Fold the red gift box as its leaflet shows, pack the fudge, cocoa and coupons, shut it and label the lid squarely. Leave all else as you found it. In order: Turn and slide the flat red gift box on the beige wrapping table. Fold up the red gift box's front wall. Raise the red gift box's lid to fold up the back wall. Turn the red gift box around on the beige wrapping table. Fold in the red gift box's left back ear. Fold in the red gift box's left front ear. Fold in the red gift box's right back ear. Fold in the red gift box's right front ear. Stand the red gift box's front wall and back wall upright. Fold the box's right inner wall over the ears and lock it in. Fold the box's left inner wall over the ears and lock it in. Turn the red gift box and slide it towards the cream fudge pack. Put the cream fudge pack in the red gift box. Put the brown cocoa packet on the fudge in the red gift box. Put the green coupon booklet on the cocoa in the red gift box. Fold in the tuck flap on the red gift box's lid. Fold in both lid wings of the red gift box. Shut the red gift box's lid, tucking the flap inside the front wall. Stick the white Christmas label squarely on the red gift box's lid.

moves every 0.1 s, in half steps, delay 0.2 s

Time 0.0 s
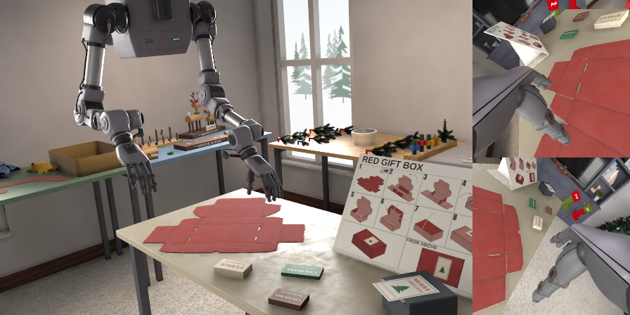C514 R418599590500600500564500423096t515488623i526605624m505606625r484606622l460602603e357550675 L509630636500600500436500577096t515512623i526395624m505394625r484394622l460398603e469548726

hold
Lt507496501i500497499m500499500
Lt537474501i501491496m500491499r500496499
Lt557443487i503475486m500478495r499486495l499495497
Lt549419466i504468477m500462483r497472485l498490493
Lt509414453i503471476m500465479r497470480l496483486
Lt485441465i502485486l496484484
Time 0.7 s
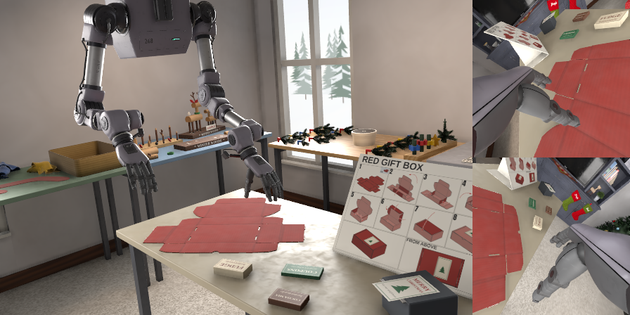C514 R418599590500600500564500423096t515488623i526605624m505606625r484606622l460602603e357550675 L509630636500600500436500577081t566473618i528378616m505377622r483384618l460395601e469548726

Lt481472484m500491492r499490491l498491490
Lt491492496i500499498m500497497r499495495l499496495
Lt494496498i500499498
Rt507504501i500503499m500501500 Lt494496498
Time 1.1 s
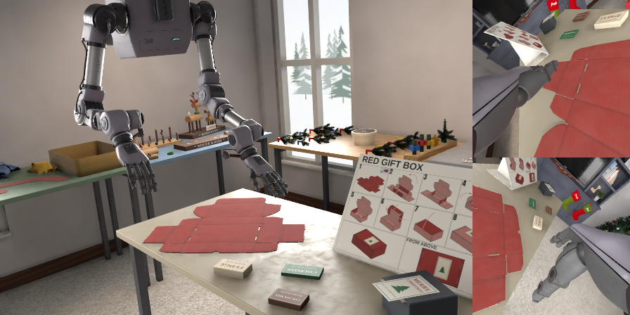C514 R418599590500600500564500423096t515488623i526605624m505606625r484606622l460602603e357550675 L509630636500600500436500577033t562401576i530357598m505347602r480357599l456380589e469548726

Rt537527501i501509496m500509499r500504499 Li500499499
Rt557557487i503525486m500522495r499514495l499505497
Rt549581466i504532477m500538483r497528485l498510493
Rt509586453i503529476m500535479r497530480l496517486
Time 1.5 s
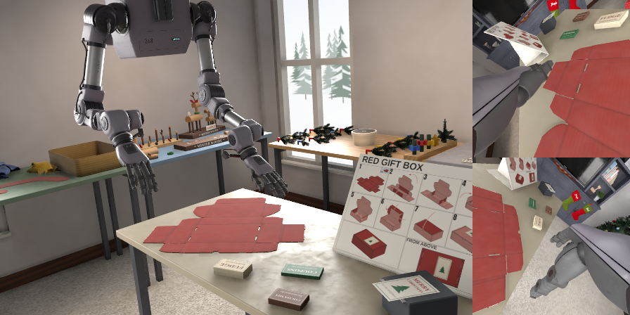C514 R418599590500600500564500423094t540503625i526611622m505612625r484609621l460602603e357550675 L509630636500600500436500577030t556396574i530356596m505347602r480355598l456381589e469548726

Rt485559465i502515486l496516484
Rm500508492r499511490l498509490
Rt491508496i500501498m500503497l499504495
Rt493505498i500501498
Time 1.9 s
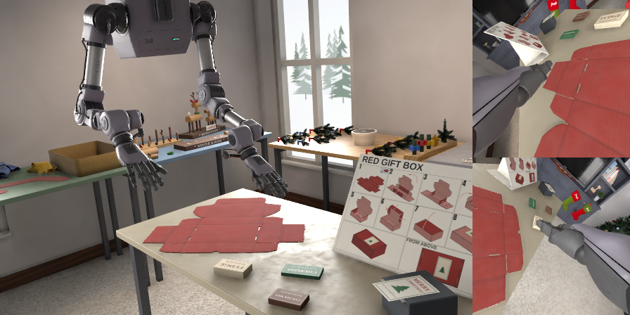C514 R418599590500600500564500423035t566597577i530642599m505651604r480641601l456619589e357550675 L509630636500600500436500577029t556396574i530356597m505347602r480355598l456381589e469548726

Rt494504498 L502500502
Ri500501499 L511500505497498496500
L528500510497494492500
Rt499500500 L545498518494488487500
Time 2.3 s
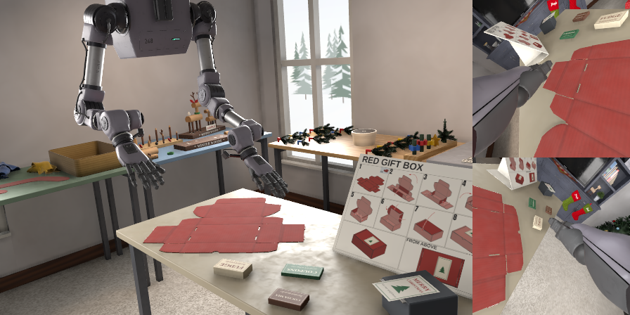C514 R418599590500600500564500423030t557604574i530643597m505654602r480645598l456619589e357550675 L509630636501600500436500577029t556396574i530356597m505347602r480355598l456381589e469548727

L566494525490486483500
L577490534487484478500
L592480540482484472500
L598472541478486471500
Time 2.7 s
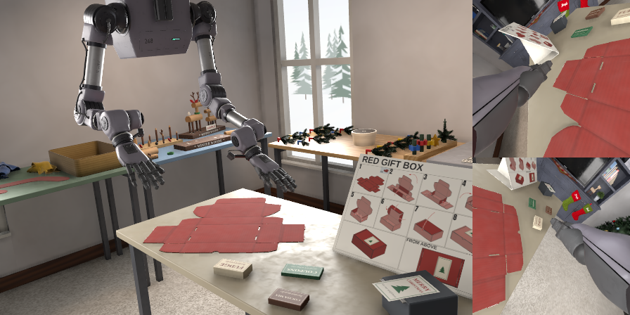C514 R418599590500600500564500423030t555604574i530644597m505654602r480645598l456619589e357550675 L521629640511599495430512571029t556396574i530356597m505347602r480355598l456381589e472549731

L605462548473490467500
L601452549471494468500
L594442550467502468500
L583434547468510470500
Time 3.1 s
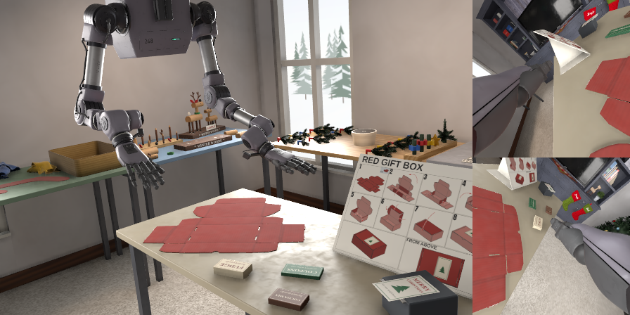C514 R418599590500600500564500423030t555604574i530644597m505654602r480645598l456620589e357550675 L543622649534592479430539560029t556396574i530356597m505347602r480355597l456381589e476551741

L571430547470518474500
L555428547473526477500
L536432546478534485500e526494569
L521438548487540492500e528490571
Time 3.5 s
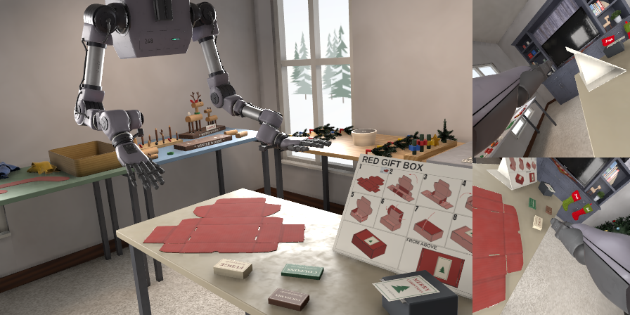C514 R418599590500600500564500423030t555604574i530644597m505654602r480645598l456620589e357550675 L560607658547577456445564554029t556396574i530356597m505347602r480355597l456381589e482551755

L508450547496540501500
L499460553505540507500
L494470557516536512500
L494478563524532515500
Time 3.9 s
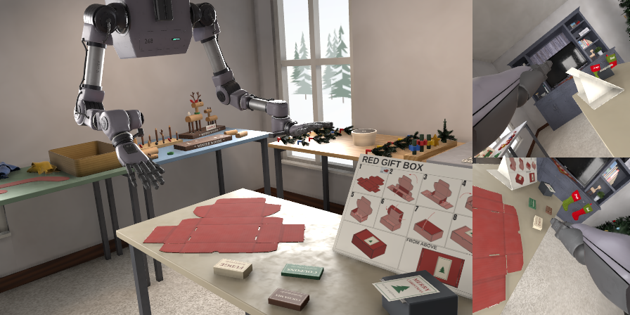C514 R418599590500600500564500423030t555604574i530644597m505654602r480645598l456620588e357550675 L564595668534571439465571562029t556396574i530356597m505347602r480355597l456381589e489548770

L495486567531524518500
L499490569535516518500
L501490568534508516500
L507488568536502513500
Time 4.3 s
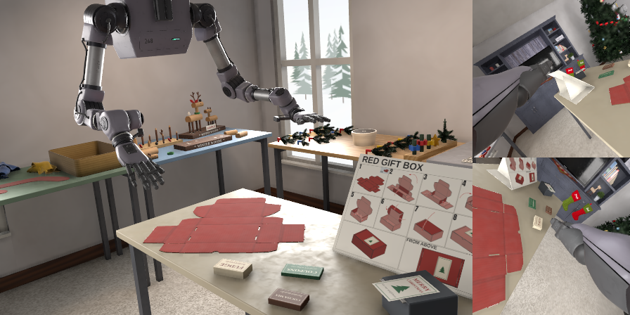C514 R418599590500600500564500423030t555604574i530644597m505654602r480645598l456620588e357550675 L562591682513585448473553580029t556396574i530356597m505347602r480355597l456381589e495542783

L509488565536496511500
L512484559534492510500
L513484553529490506500
L514484543523490503500
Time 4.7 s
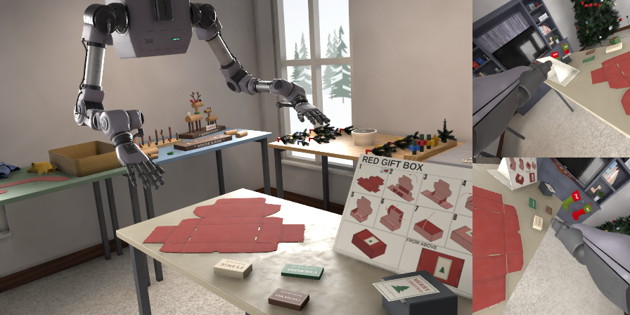C514 R418599590500600500564500423030t555604574i530644597m505654602r480645598l456620588e357550675 L563589697505596472470528591029t556396574i530356597m505347602r480355597l456381589e499536791

L511488533518492502500
L507490523512494500500
L504494514508494501500
hold
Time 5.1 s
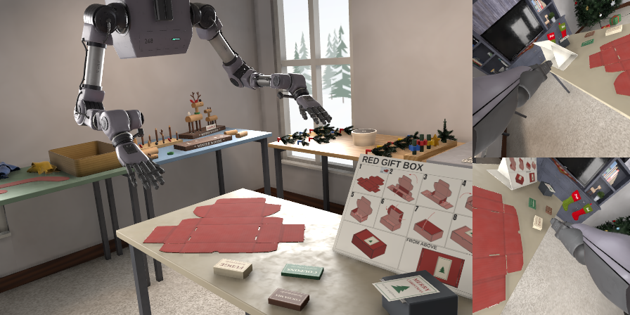C514 R418599590500600500564500423030t555604574i530644597m505654602r480645598l456620588e357550675 L565586706504599488463513592029t556396574i530356597m505347602r480355597l456381589e502533795

L500500500
hold
hold
R525494509500486498500
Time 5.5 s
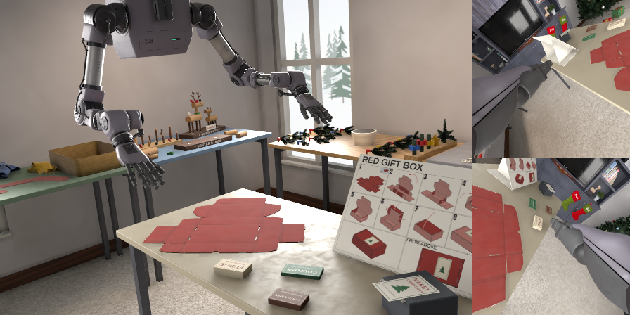C514 R418599590500600500564500423030t555604574i530644597m505654602r480645598l456620588e357550675 L566586708504599491461510592029t556396574i530356597m505347602r480355597l456381589e502533795

R549490518500470498500
R563486520499464496500
R561486520499464496500
R559486520499464496500
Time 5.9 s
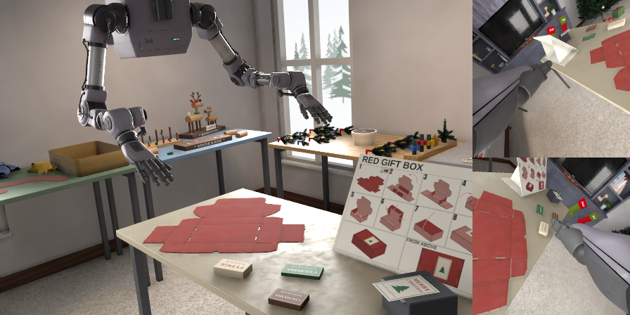C514 R426598592501600500576499435030t555604574i530644597m505653602r480645598l456620588e363551675 L566586708504599491461510592029t556396574i530356597m505347602r480355597l456381589e502533795

R561486520499464496500
R561488520500464498500l500502498
R559488520500464498500
R559488520501464496500l500501499
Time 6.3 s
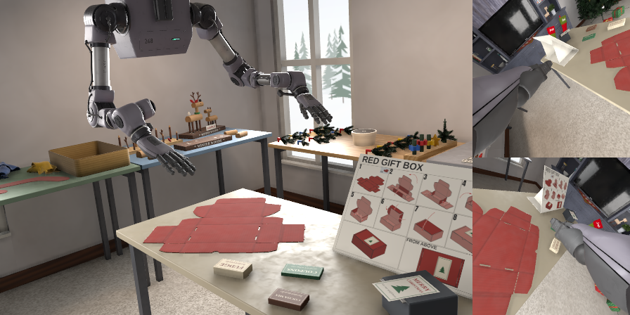C514 R439595597503600499591497458030t555604574i530644597m505653602r480645598l456621587e372552673 L566586708504599491461510592029t556396574i530356597m505347602r480355597l456381589e502533795

R559486520501464496500l500501499
R559486520499466496500
R562488522499464496500
R561488520499464496500
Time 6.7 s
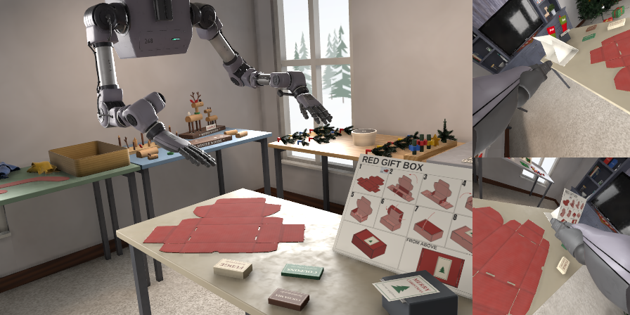C514 R452592601506600500598495483030t555604574i530644597m505653602r480645598l456622585e383552671 L566586708504599491461510592029t556396574i530356597m505347602r480355597l456381589e502533795

R561486518500464498500
R559486520500464498500
R559488520501466496500
R559488520501466496500
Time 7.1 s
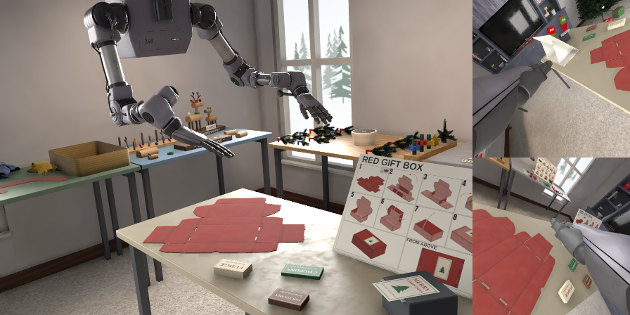C514 R465589605507600502599493510030t555604574i530644597m505653602r480645598l456623585e396550667 L566586708504599491461510592029t556396574i530356597m505347602r480355597l456381589e502533795

R559486520500464498500
R562486522500464498500
R555488519499468496500
R536492511500478498500
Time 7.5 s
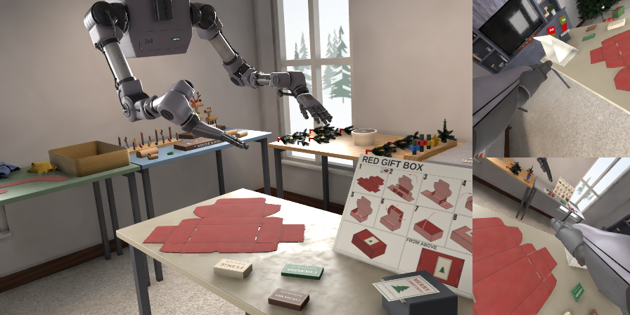C514 R478587610509600504593491536030t555604574i530644597m505653602r480645598l456623585e408545663 L566586708504599491461510592029t556396574i530356597m505347602r480355597l456381589e502533795

hold
hold
hold
R500500500
